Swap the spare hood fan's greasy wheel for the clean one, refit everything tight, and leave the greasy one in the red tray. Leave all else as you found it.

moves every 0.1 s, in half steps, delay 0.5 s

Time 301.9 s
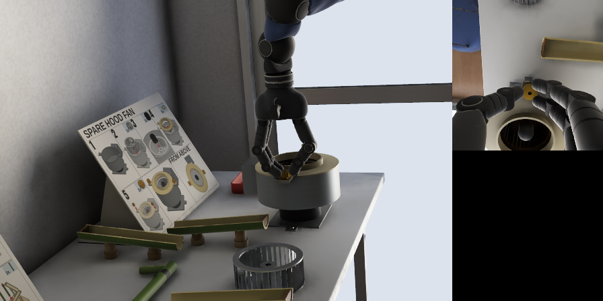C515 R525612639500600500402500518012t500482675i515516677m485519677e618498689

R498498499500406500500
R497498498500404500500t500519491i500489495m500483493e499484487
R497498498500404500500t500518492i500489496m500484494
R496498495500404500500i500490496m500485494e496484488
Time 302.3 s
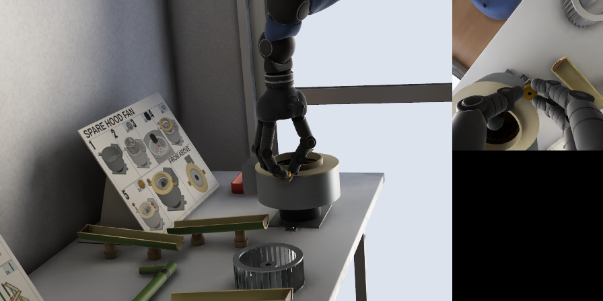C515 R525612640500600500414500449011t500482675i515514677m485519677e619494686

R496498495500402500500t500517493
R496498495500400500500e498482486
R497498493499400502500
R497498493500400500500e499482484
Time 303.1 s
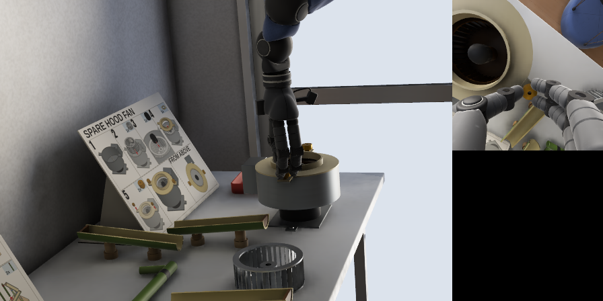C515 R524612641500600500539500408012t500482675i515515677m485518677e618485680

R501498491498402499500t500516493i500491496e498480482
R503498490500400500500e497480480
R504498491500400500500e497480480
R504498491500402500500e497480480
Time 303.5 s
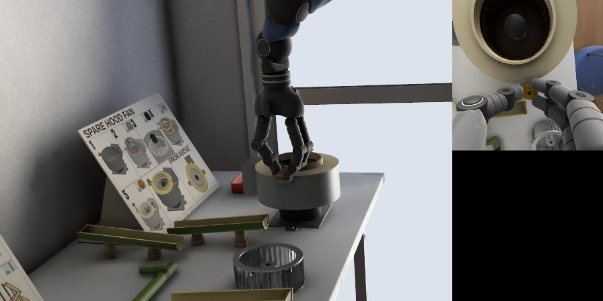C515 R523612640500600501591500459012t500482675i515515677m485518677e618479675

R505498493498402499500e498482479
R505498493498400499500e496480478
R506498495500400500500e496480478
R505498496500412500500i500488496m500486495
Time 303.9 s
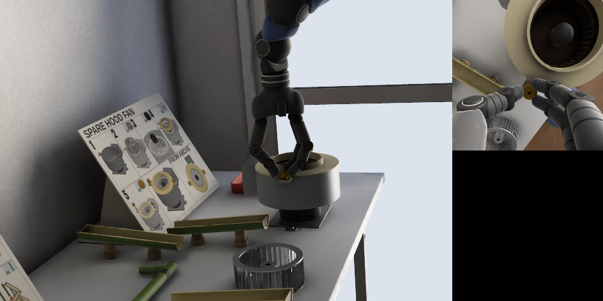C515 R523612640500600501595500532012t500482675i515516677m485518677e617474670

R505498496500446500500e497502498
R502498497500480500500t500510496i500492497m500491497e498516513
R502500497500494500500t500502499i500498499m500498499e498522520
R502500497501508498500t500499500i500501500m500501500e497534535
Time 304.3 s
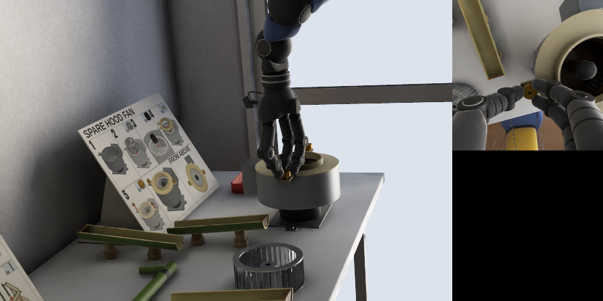C515 R523612639500600500549500587011t500483675i515516677m485518677e617469665

R501500496501544498500t500498500i500503500m500503500e497576574
R501500498500580500500t500497500i500503500m500503500e498596586
R502500501500598500500t500494501i500507500m500505500
R501498498500602500500t500492501i500508500m500505500
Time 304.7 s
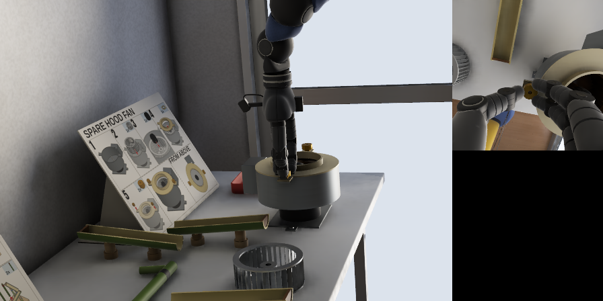C515 R524612639499600500517500599012t500483675i515516677m485518678e618469666

R499498494500602500500t500492501i500507500
R500498497500602500500t500495501i500503500e494528518
R500500500501600498500m500501500
R499496502500600500500t500500501
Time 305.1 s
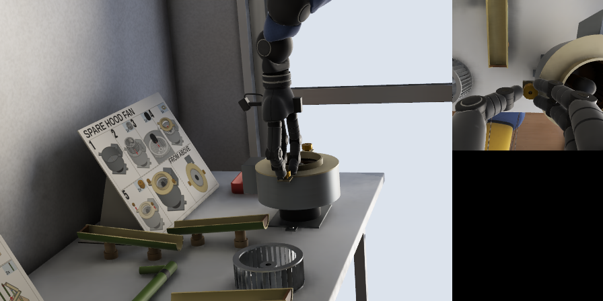C515 R524612639500600500553500585018t500479675i515519677m485521678e618484679

R500498500500600500500t500501500e498526516
R503498500502596501500
R502498497503592500500
R501498498500590500500e498508503
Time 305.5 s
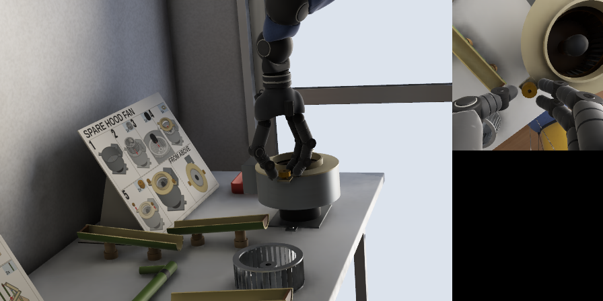C515 R524612639500600500597500525032t500471676i515526678m485526678e618489683

R502498501500592500500
R504494498500594500500e501512508
R504498498500596500500
R502498497500596500500e499520512
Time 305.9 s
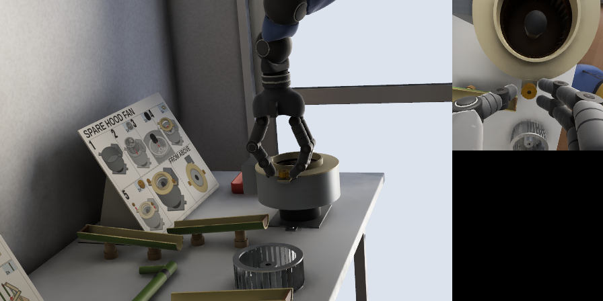C515 R524612640500600500589500454032t500472677i515526678m485526678e618494686

R504498498500596500500
R504498498502594501500
R502498497502596501500e497520510
R503498495500596500500
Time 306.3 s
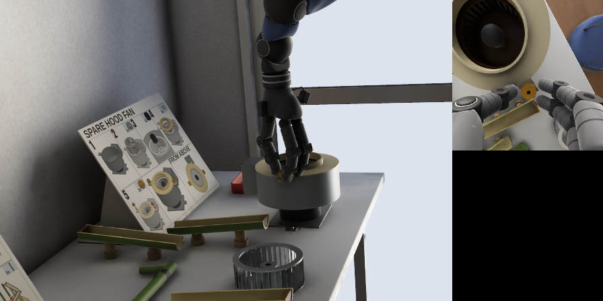C515 R524612640500600500539500408032t500472676i515526678m485526678e618496687

R502496494500596500500e497518510
R502498497500596500500
R502496497500596500500e499518509
R503498495500598500500
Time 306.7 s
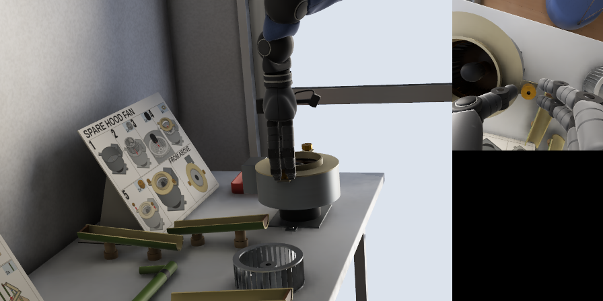C515 R524612640500600500469500405032t500472676i515526678m485526678e618500690

R502498494500596500500t500505500i500494500m500496500e497520508
R499498494500594500500i500490500
R499498494500592500500i500495500m500496500e495518507
R501498496502564501500t500505500i500496500m500496500
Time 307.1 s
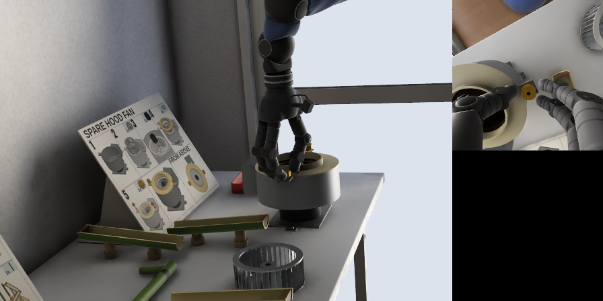C515 R525612640500600500414500449032t500472676i515526678m485526678e618503691

R502498497502526501500t500505500i500497500m500496500
Rm500496500
Rt500501500i500499500m500499500
R500498497500496500500t500506497i500495498m500495498
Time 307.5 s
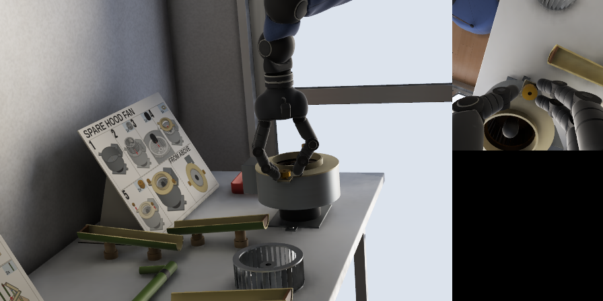C515 R525612639500600500402500518023t500476676i515520678m485523678e617506693

R501498498500468500500t500513494i500490496m500490496
R501496498500430500500t500515494i500489496m500489496e502490497
R501496498500410500500t500515494i500490496m500489496
R500496500501404498500t500515493i500490496m500488496
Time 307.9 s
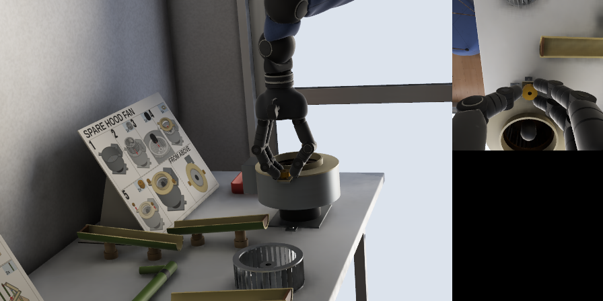C515 R525612639500600500407500537016t500480677i515518678m485520678e617507693

R500496500501404498500t500516493i500489496m500487496e500488493
R498496499500406500500m500488496
R498494499500406500500e503486495
R498494499500404500500
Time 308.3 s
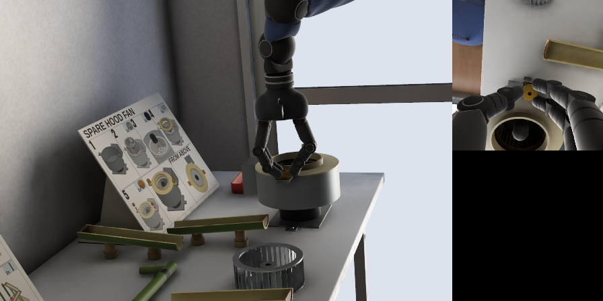C515 R525612639500600500400500504012t500482675i515516677m485518677e617505692

R497496498500404500500t500514494i500491497m500489496e499486492
R497496498500404500500
R496496495500404500500e498484489
R496496495500404500500t500514495i500492497m500490497
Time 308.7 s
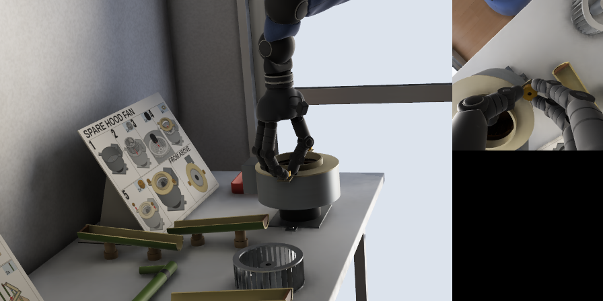C515 R525612640500600500421500438011t500482675i515515677m485518677e618502691

R496496495500404500500
R497496493500402500500t500514495m500491497e496482488
R497496493500402500500t500513495m500492497
R497496493500402500500t500512495i500494498
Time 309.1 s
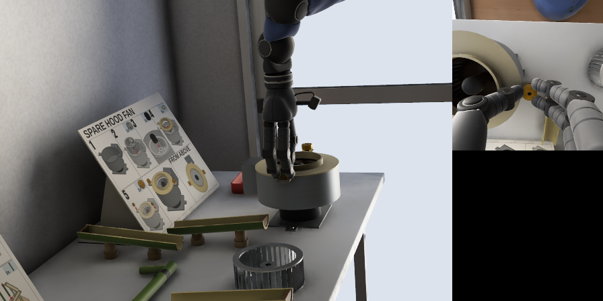C515 R524612641500600500481500402012t500482676i515515677m485518677e618498689

R499496492500400500500m500493497e498482486
R499496492500400500500t500511496
R500496490500400500500i500494498m500493498
R501496491500400500500e500482486
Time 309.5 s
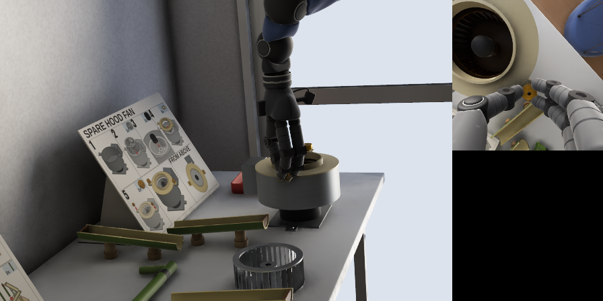C515 R524612640500600500551500414012t500482676i515515677m485517677e618494686

R501496491500400500500e500478483
R501496491500402500500i500494498m500493498e500480486
R503496492500400500500e499482487
R504496491500400500500t500509497i500495498m500494498e500482486
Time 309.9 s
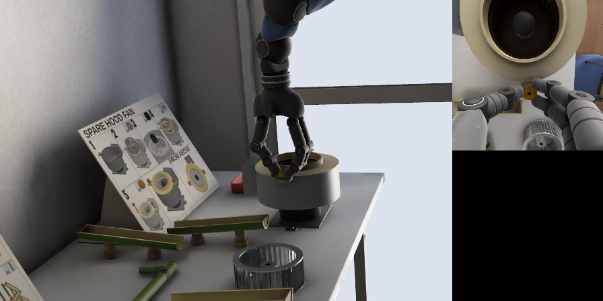C515 R523612640500600500596500471012t500482676i515515677m485517677e618490683

R505496493498400499500t500508497e500482486
R505496493498402499500e500482486
R506496495500404500500i500495498m500495498e500482486
R506496495500434500500t500507497e501496496
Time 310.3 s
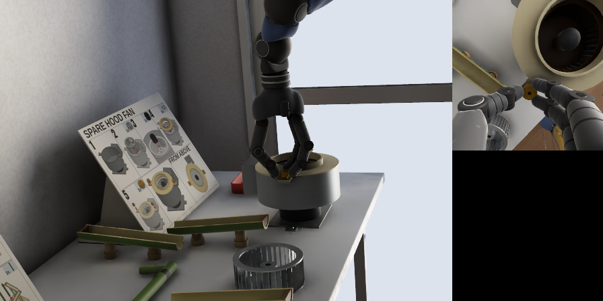C515 R523612640500600501590500543012t500482676i515516677m485518678e618484679

R503498495500472500500t500506498i500496499m500496499e499514512
R502498497500492500500t500502499i500498499m500498499e499522519
R502498497500500500500t500499500i500500499m500501500e498528523
R502498497500534500500t500498500i500502500m500502500e498540530
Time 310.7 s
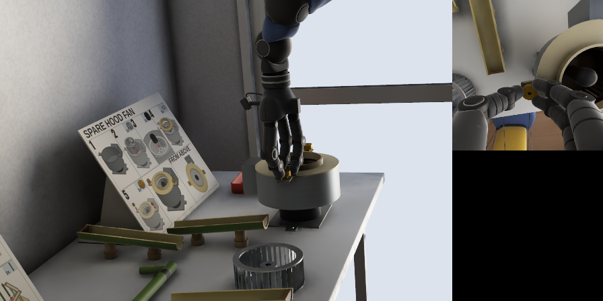C515 R523612639500600500538500593013t500482676i515516677m485518678e618479675

R501498498500572500500t500497500i500503500m500503500
R501498498500594500500t500496500i500504500m500504500
R500498497500602500500t500492500i500508500m500506500
R500498497500600500500t500491500i500508500e494526515
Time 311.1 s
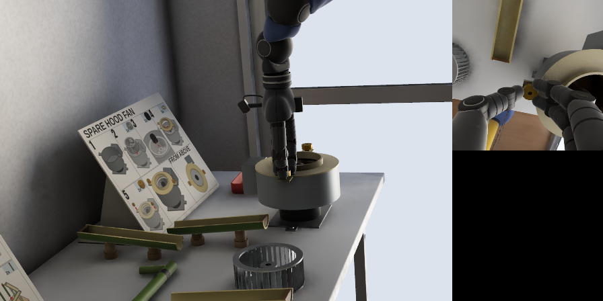C515 R524612639500600500516500599014t500482676i515517678m485519678e618482678

R498498499500600500500t500495500i500506500
R498498499500600500500i500502500
R500498500500598500500e496522512
R500498500500592500500e499504502
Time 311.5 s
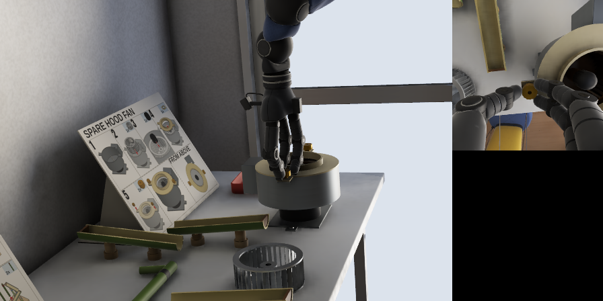C515 R524612639500600500564500577021t500478676i515521678m485523678e618489683

R503496500503590500500
R503496500503592500500e497514508
R503498500500594500500
R501498498500596500500e500522514
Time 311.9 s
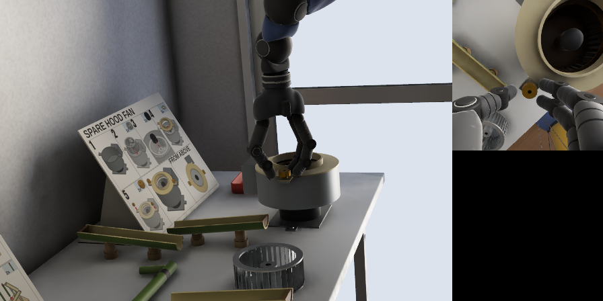C515 R523612639500600500599500513033t500471676i515527678m485526678e618494686

R503498500500596500500
R502498497502596501500e499520512
R504498498502596501500
R504496498500596500500e500520510
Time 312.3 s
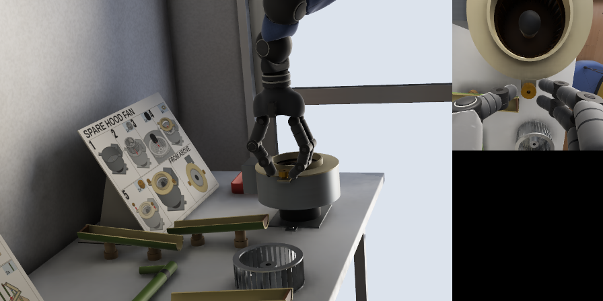C515 R524612640500600500585500447033t500471676i515527678m485527678e618496687

R502496497500596500500
R502498497500596500500e497520510
R503498495500596500500
R503498495500596500500e499518509
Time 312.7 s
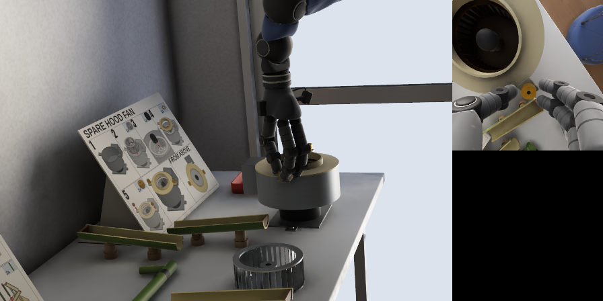C515 R524612640500600500529500404033t500471676i515527678m485527678e618499689

R503498495500596500500
R502496497500594500500
R502498497500590500500e497516508
R501498496502590501500t500501500m500498500e498498499
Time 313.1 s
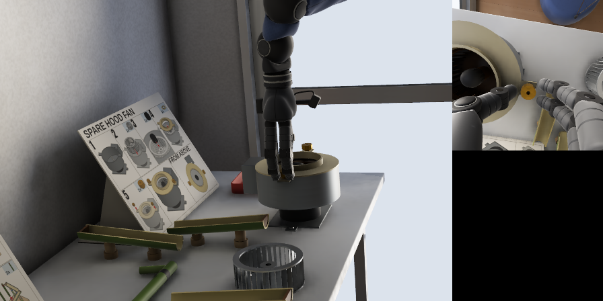C515 R524612640500600500459500409033t500471676i515527678m485527678e618503691

R502498494502592501500t500509500i500491500m500495500e498498499
R500496493500594500500t500510500i500490500
R499496494500582500500t500504500m500495500e498514506
R500498497500548500500t500504500i500496500m500495500
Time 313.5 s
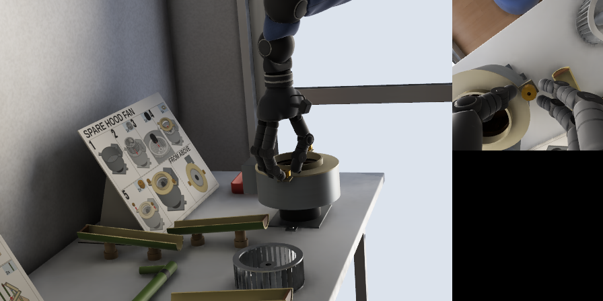C515 R525612640500600500409500458033t500471676i515527678m485527678e617506693

R502498497t500499500i500498500m500495500
Rt500505498i500498499m500497499
Rt500512496i500492497m500492497
R502498497500488500500t500518493i500487495m500487495
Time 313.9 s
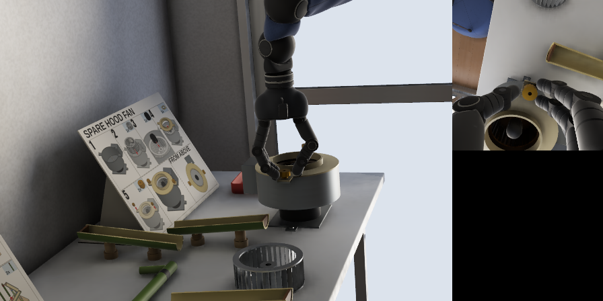C515 R525612639500600500403500524019t500479676i515520678m485523678e617507693

R501498498500452500500t500517493i500487495m500487495
R500496500500420500500m500486495e502492497
R500496500500408500500t500514494i500489496m500488495
R498496499500404500500m500489496e502486494
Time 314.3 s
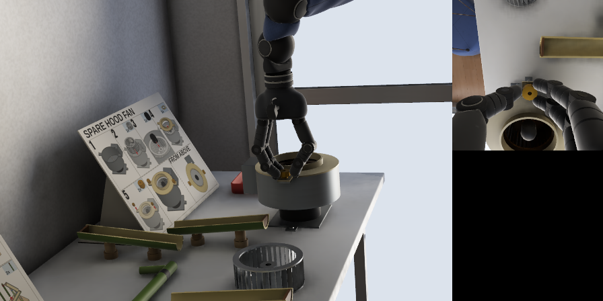C515 R525612639500600500407500537016t500480676i515518678m485520678e617507693

R498496499500404500500t500513495i500490497
R498496499500404500500i500491497e500486493
R498496499500404500500t500513495m500490497
R497496498500404500500i500492497m500491497e500486493
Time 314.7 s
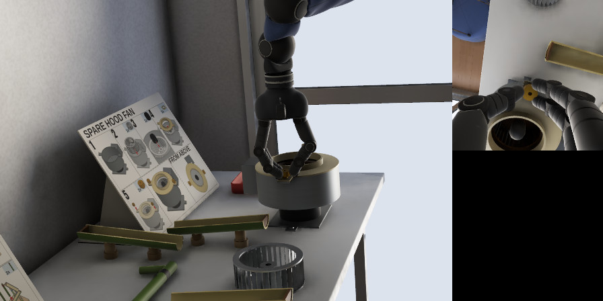C515 R525612640500600500400500498012t500483676i515516677m485518678e617505692

R497496498500404500500t500512495
R498496496500404500500i500493497m500492497e500486490
R496496495500404500500t500511496i500493498
R496496495500404500500m500493498e499486492
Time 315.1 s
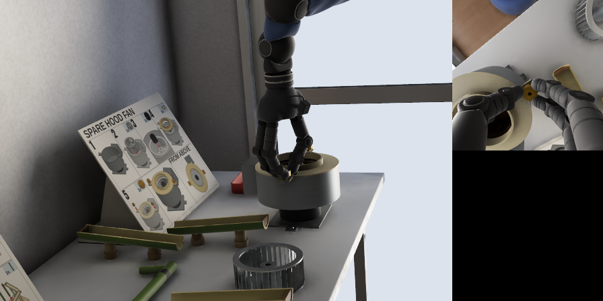C515 R525612640500600500426500433012t500482676i515515677m485518677e618502691

R497496493500404500500i500494498
R497496493500402500500e500484490
R497498493500400500500t500511496m500494498
R499496492500400500500t500510496i500495498m500495498e501482488
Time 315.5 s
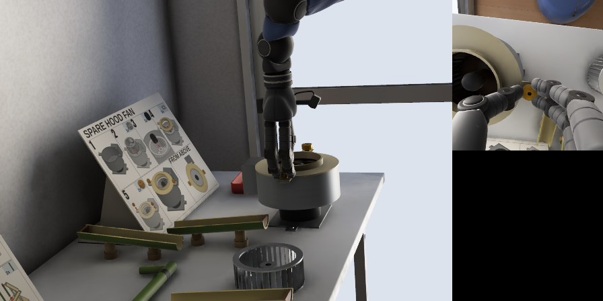C515 R524612641500600500488500401012t500482676i515515677m485518677e618498689

R499496492499400502500t500509496
R499498492500402500500i500496498m500496498e501482488
R501496491500400500500t500509497
R501496491500400500500t500510496i500494498m500494498e498480486
